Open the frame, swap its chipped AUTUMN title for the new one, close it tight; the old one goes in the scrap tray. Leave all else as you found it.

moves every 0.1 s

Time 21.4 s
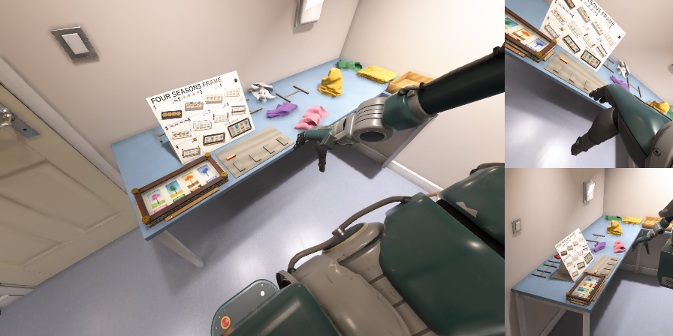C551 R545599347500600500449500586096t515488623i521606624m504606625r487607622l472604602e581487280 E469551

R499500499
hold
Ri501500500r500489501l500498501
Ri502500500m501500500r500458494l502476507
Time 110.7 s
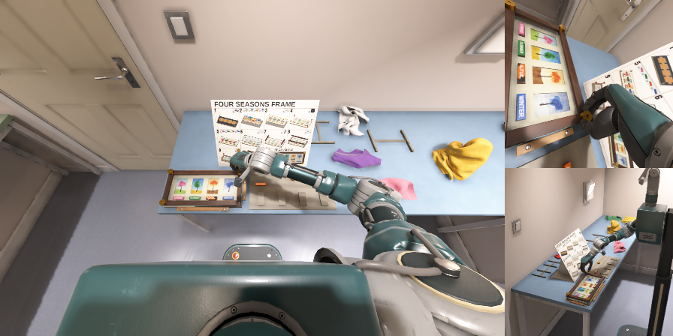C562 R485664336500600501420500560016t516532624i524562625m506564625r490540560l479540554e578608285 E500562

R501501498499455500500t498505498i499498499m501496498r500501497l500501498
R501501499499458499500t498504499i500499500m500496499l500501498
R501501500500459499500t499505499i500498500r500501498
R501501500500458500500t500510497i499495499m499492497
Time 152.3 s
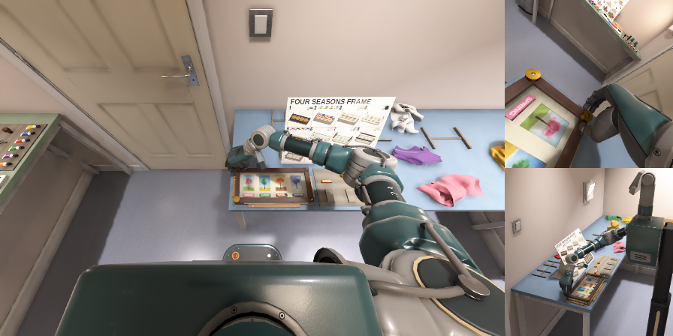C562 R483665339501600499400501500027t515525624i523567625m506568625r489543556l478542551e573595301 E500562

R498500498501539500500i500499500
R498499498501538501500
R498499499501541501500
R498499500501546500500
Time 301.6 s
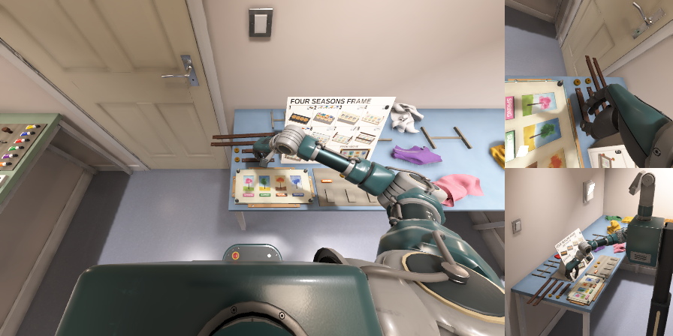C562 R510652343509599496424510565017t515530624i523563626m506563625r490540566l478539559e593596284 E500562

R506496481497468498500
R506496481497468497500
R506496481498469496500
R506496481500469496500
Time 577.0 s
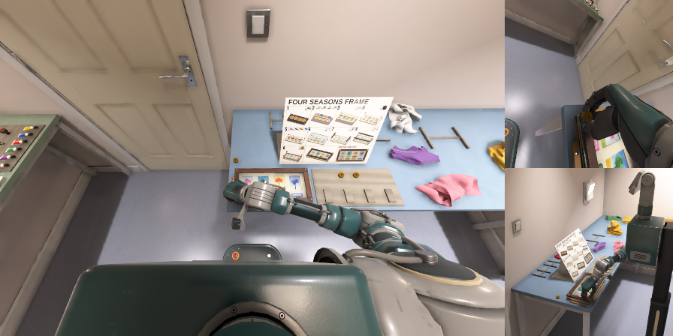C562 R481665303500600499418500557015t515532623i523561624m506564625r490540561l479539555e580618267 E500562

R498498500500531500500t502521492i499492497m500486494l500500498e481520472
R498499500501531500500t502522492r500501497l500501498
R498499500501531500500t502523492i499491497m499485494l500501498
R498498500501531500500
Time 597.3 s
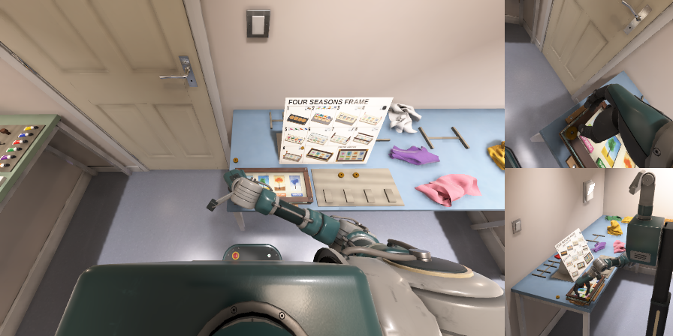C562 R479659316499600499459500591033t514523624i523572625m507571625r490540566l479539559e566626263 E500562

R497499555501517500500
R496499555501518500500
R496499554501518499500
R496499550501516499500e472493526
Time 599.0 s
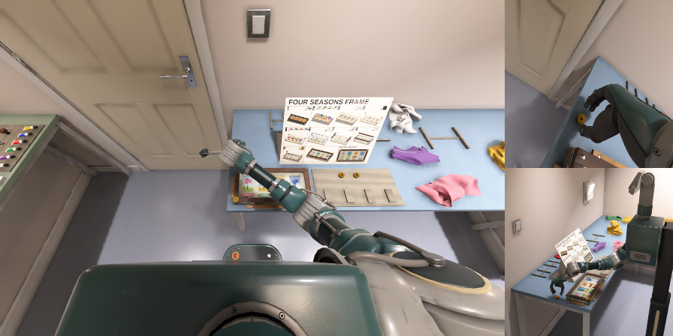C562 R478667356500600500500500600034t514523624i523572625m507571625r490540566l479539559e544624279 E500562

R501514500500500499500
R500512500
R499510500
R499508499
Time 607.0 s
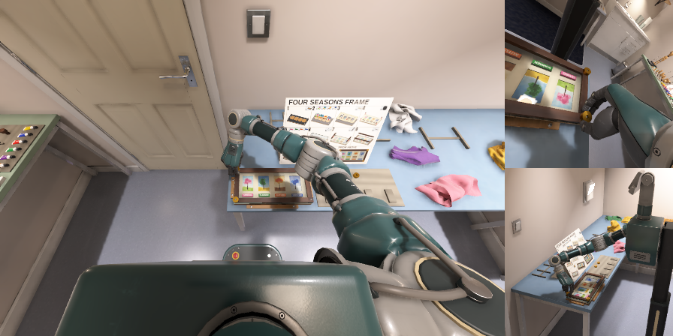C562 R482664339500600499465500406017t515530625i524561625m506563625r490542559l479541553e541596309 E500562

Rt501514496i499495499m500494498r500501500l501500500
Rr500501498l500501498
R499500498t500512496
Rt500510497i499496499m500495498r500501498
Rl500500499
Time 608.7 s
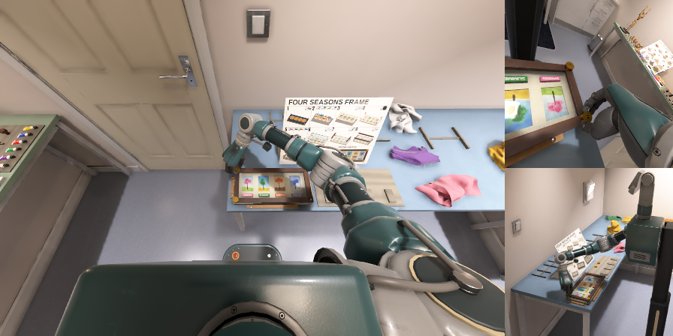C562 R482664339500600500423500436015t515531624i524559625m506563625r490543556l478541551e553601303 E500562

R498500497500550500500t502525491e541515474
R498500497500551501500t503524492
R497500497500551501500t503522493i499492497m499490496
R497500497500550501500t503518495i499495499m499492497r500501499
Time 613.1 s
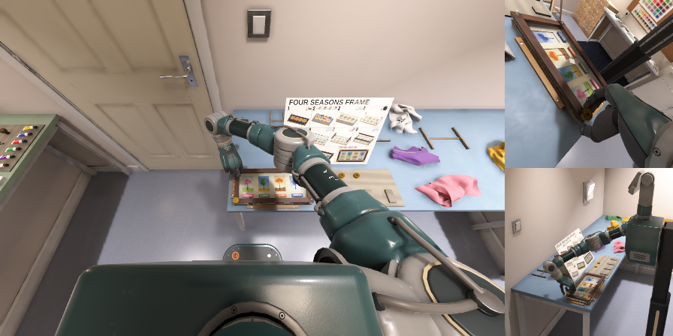C562 R481664339499600500543500410029t515524624i524569625m506569625r490540566l478539559e524588312 E500562

hold
hold
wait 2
Rt500505500i500496500m500495500
R500500499501501500500
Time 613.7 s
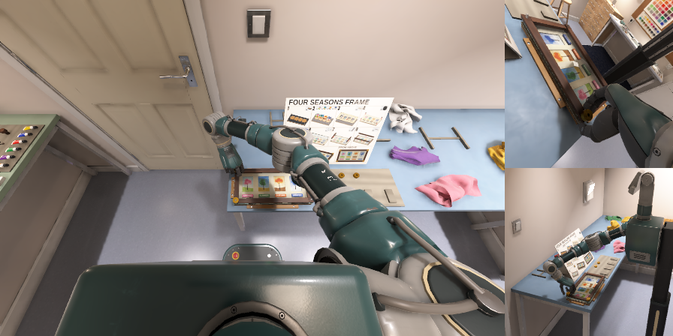C562 R481664339500600499549500413028t515525624i524568625m506568625r490540566l478539559e523587312 E500562

R500500499501503500500t500505500i500496500
R500499499500507500500t500501499i499500500m500498499
R500499499500518500500t500508498i499497499m500495498r500500498l500500499
R500500499500529500500t501516495i499493498m500491496r500500497l501500497
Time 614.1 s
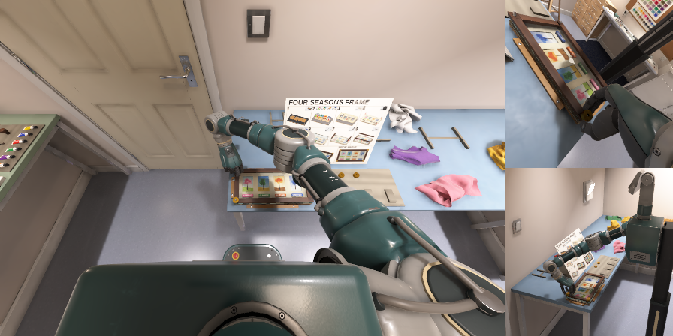C562 R481664339500600500542500409021t515530624i524565625m506567626r490540566l478539559e525588312 E500562

R501500499500540500500t502522492i499490497m500487495r500500497
R501500498500548501500t502519493r500500497l501501497
R501499497500551501500t502519493i498490497m499486495r500500497e549513494
R500499497500552501500l500500498
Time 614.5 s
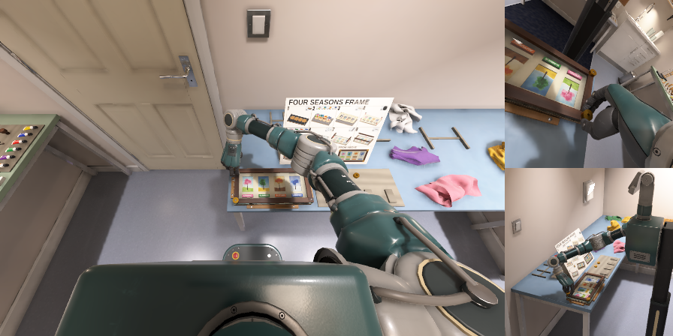C562 R482664339500600500471500404015t516534623i524563624m506565625r490540562l479540555e541593310 E500562

R499499497500553500500t502520492r500500497l500500498
R499499497500553501500t501517494i499492498m500489496l500500498
R499499497500552501500t500515495i499494498m500491496r500501497l500501498e548512477
R498499497500552501500t500516494i499493498m500490496l500501498
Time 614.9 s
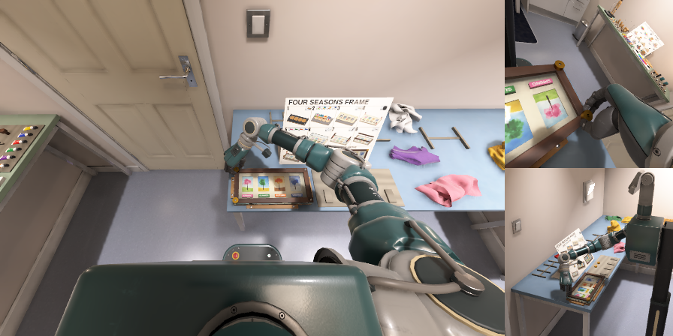C562 R482665338500600500411500454015t516533623i523563625m506565625r490540559l478540553e562600302 E500562

R497499497500549501500r500501498
R497498497500547501500i499494498r500501499l500501499e524514475
R497498498500545501500l500501499
R497498498500544501500t502516494r500501499
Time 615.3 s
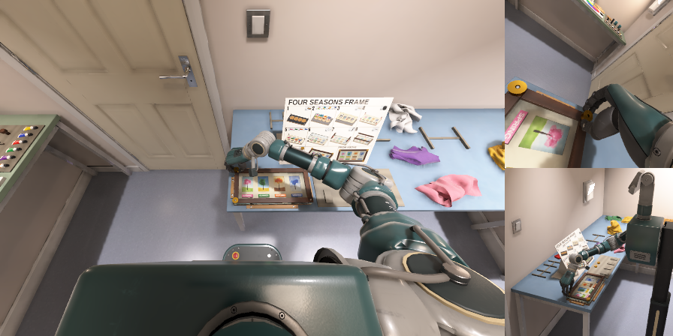C562 R481665338500600499403500524016t515533623i523562624m506565625r490541557l478542551e573606291 E500562

R496498499500545500500
R496498499500549500500
R496498500501552500500t502518494i499494498m500489496r499501499
R496498500501553499500t503520493i499492498m500488495
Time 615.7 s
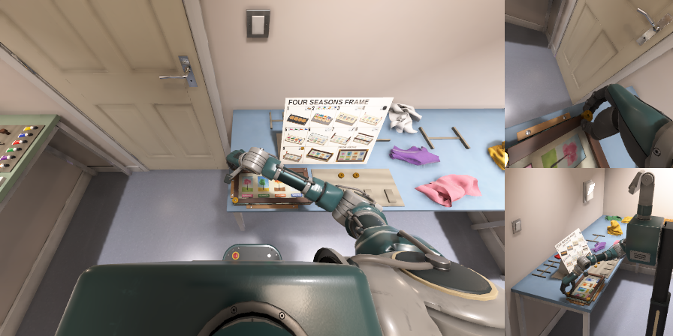C562 R481665338499600499435500576016t515533623i523562624m506565625r490542556l478542551e568618278 E500562

R496498501500553499500
R496498502500553500500t502519494i499493498r500501500
R497498501500548499500t502516495i499494498m499489496
R498498500500536498500t502513496i499496499m499490497e459506495
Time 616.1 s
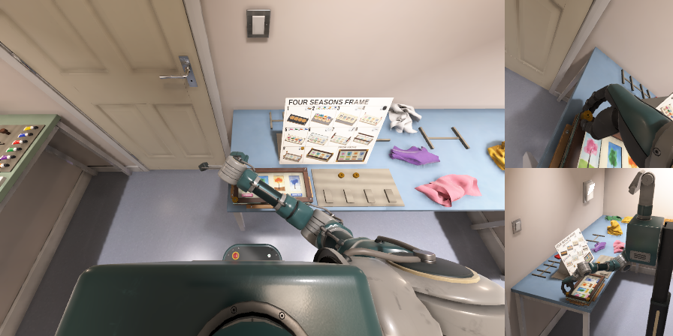C562 R480665338498600499507501600015t515533624i523562625m507565626r490543556l478542551e546628268 E500562

R498498499500522498500t502510497i500497499m499492497
R499498499500510499500t502507498i500499500m500494498
R499498499500503499500t501505499i500499500m500495498
Rt500503499i500501500r500500501
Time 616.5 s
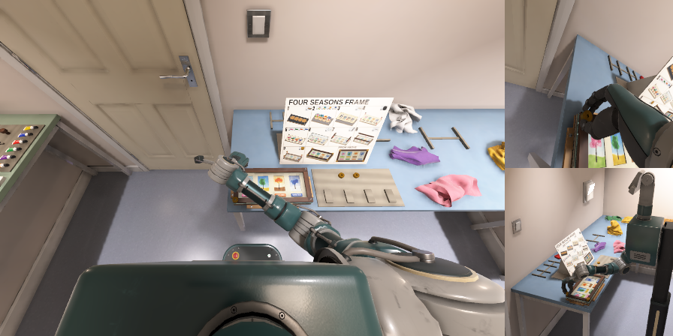C562 R480665339499600500535501594017t516532624i524563625m506565626r490543556l478542551e540629268 E500562

Rt500503499m500496498r500499502l501499502
Rt500502500m500498499r500499501l500499501
R499499499500497500500t500501500m500499500r500500499l500500499
R499499499500492500500t500499500m500501500l500501499
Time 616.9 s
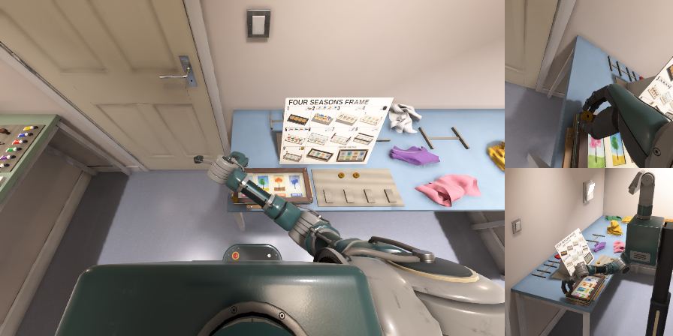C562 R480665339500600500533500594019t515531624i524564625m506566626r490542557l478541552e541629268 E500562

R499499498500483500500i500501500m500501500
R500500498500471499500t500498500i500502501m500502500
R501500498500459499500t500497500i500503500m500503500e546489512
R501500497500450500500t500496500i500504500m500504500
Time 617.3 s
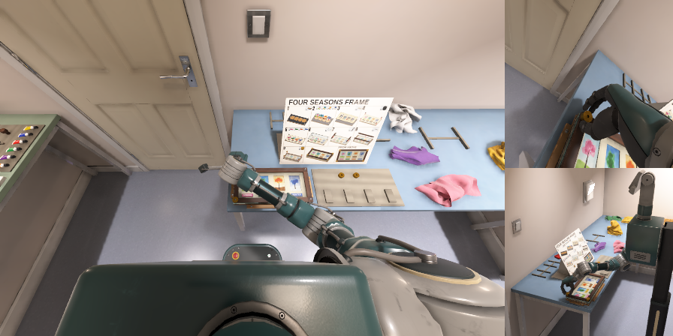C562 R480664339501600500492500600023t515529624i524566626m506568626r490543556l478542551e553626271 E500562

R501500497500447500500
R501501498500447500500t500498500m500500499r500499504l501498502
R501501498500448500500t500498500l500499503
R501500499499449501500r500498507l500499504
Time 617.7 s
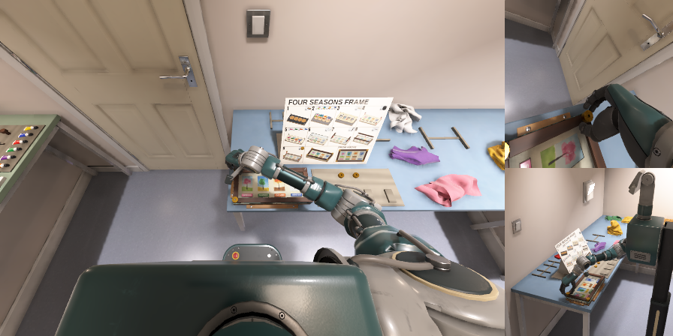C562 R480665338501600500423501564028t515526624i524569625m506570626r490542559l478541553e571614283 E500562

R501499500499452501500l500499503
R502499501500455500500r500500503l501498504
R501500500500454500500r500500502l501499504
R500500500499453500500r500500502l501499503
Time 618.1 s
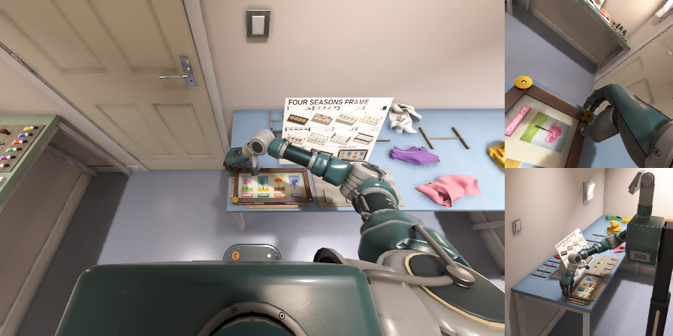C562 R481665338501600501400501499029t515525624i524569625m506570625r490541564l479539558e572602296 E500562

R500500500499450500500
R500500501499448500500r500500501l500500501
R499500501499447499500e452483527
R499500500500446499500
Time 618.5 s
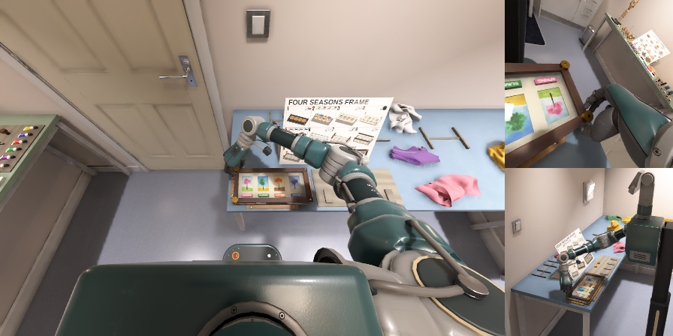C562 R482665339500600500428500431029t515525624i524568625m506570625r490541565l479539559e556596307 E500562

R499499500500446499500
R499499500499446499500e441482513
R499500500500446498500
R499500500500446498500
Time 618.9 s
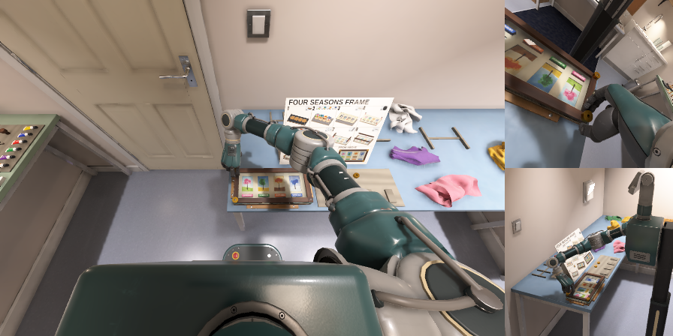C562 R482665339499600500490500400029t515525624i524569625m506570625r490541566l479539560e533589312 E500562

R499499499500455498500
R499499500500468499500
R500499500500482499500
R500499499500493499500
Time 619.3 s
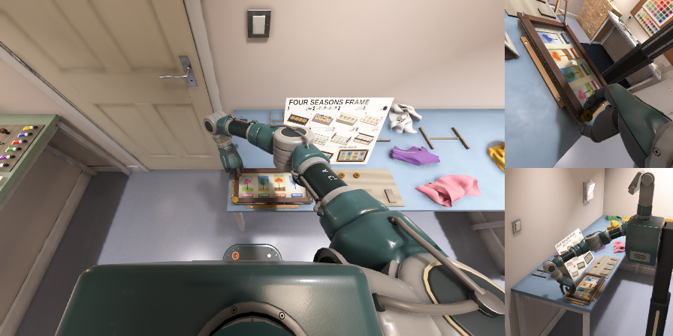C562 R481664340499600500548500412029t515525624i524569625m506569625r490541566l479539560e524587312 E500562

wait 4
R500500498
hold
hold
hold
Rt500504500i500496500m500495500
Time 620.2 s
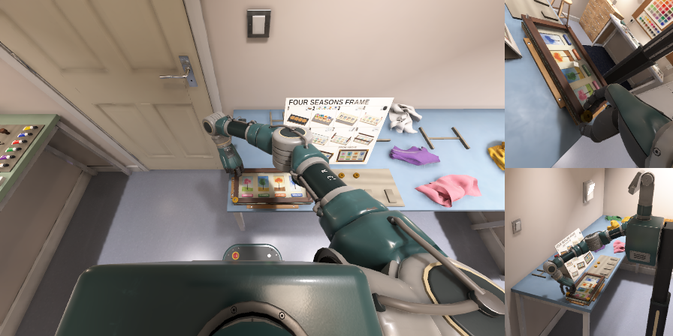C562 R481664339500600500550500413029t515525624i524569625m506569625r490541566l479539560e523587312 E500562

R500500499500501500500
R500500499500504500500t500504500i500495500m500495500
R500499498500508500500t500501500i500499500m500499500
R501499498501517500500t500506498i499498499m500497498r500500499l500500499
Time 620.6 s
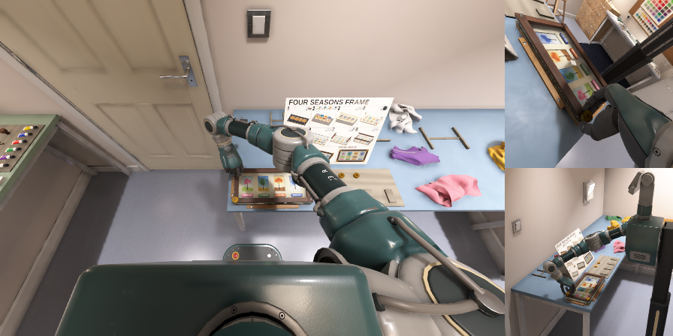C562 R482664339500600499544500410020t515529624i524564625m506565626r490541566l479539560e524587312 E500562

R501500498501528500500t501514496i499494498m500493497r500500497l501500497
R501500498500540500500t502522492i499490497m500489495
R501499498500548501500t503522492i499491497r500500497l501501497e538511498
R501499497500552501500t503522492i499491497m499488495r500500497l501501497
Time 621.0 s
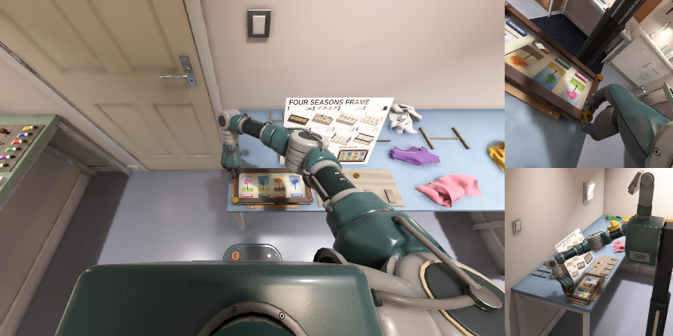C562 R482665339500600500490500401016t515532623i524561624m507564625r490541563l479539557e536591311 E500562

R501499497500553501500
R501499497500553501500m499487495r500500497l500500498e553515485
R500499496500553501500l500500498
R500499496500553501500r500501497l500500498
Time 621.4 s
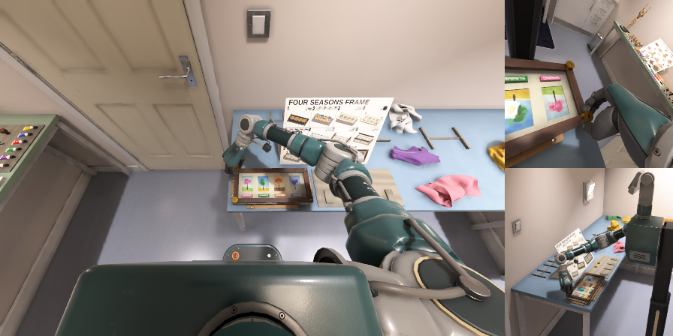C562 R482665338500600500422500437015t515532623i524560624m506564625r490541559l479540554e558598305 E500562

R499498496500552501500
R499498497500548501500
R498498497500545501500t503520493r499501498l500501499
R497498498501544501500e517514477
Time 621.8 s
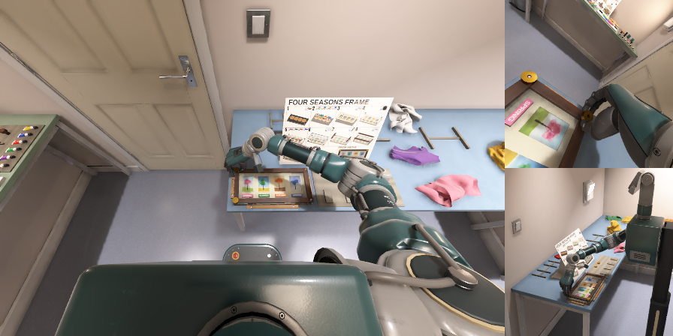C562 R482665338501600499400501497015t515533623i524560624m506564625r490541557l479540552e572602295 E500562

R497498498501544501500t503519494i498493498m500488495
R497498498500545501500t503517494r500501499l500501499
R496498498500548500500t503516495i499494498m500489496
R496497499501552500500t502514496m500490497
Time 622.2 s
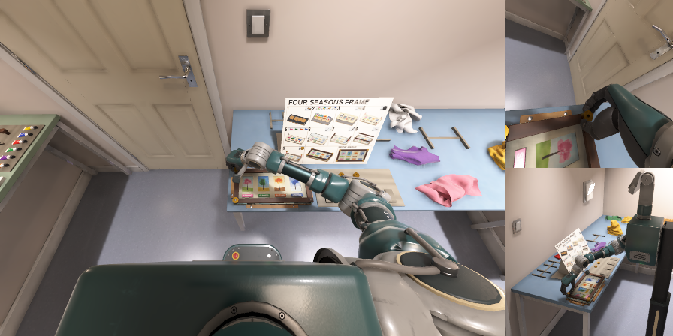C562 R481665338500600498426501567015t515533623i523561625m506564625r490543556l478542551e572613283 E500562

R496497500501553500500t502513496i499494498m500490496
R496497500501553500500t502512496i499495498m500491496
R497498500501553500500t502510497i499496499m500493497e447523480
R497497501501549500500t501509497i499497499m500492497
